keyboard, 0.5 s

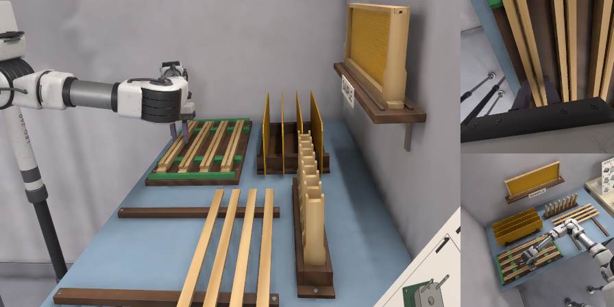R -197 416 1219, 0 100 0, 99 0 -12, 26. Base. Camera 458, -3 36 93, 100 7 0

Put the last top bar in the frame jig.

> f8 z15
